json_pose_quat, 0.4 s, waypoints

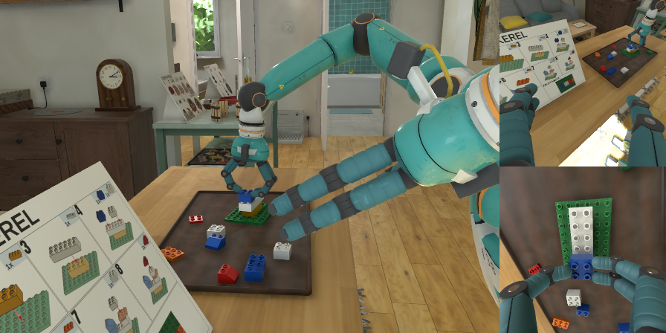R 397 -546 67, 8 -5 -100, -85 52 -10, 25, tips 0 -23 130, 12 19 130, -12 19 130. L 426 87 281, 42 -70 -58, -86 -51 -2, 126, tips 0 75 145, 12 -74 147, -12 -74 147. Base. Camera 590 458 423, -19 -94 -27, -98 20 -3
{"right": {"position": [0.397, -0.546, 0.067], "rotation": [0.022, -0.488, 0.871, -0.044], "gripper": 0.025, "thumb": [0.000, -0.023, 0.130], "index": [0.012, 0.019, 0.130], "middle": [-0.012, 0.019, 0.130]}, "left": {"position": [0.426, 0.087, 0.281], "rotation": [0.222, 0.768, -0.445, 0.403], "gripper": 0.126, "thumb": [0.000, 0.075, 0.145], "index": [0.012, -0.074, 0.147], "middle": [-0.012, -0.074, 0.147]}, "base": [0.000, 0.000, 0.000]}

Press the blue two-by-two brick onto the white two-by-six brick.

{"right": {"position": [0.396, -0.546, 0.052], "rotation": [0.018, -0.488, 0.871, -0.045], "gripper": 0.010, "thumb": [0.000, -0.009, 0.122], "index": [0.012, 0.010, 0.126], "middle": [-0.012, 0.009, 0.126]}, "left": {"position": [0.426, 0.086, 0.281]}}
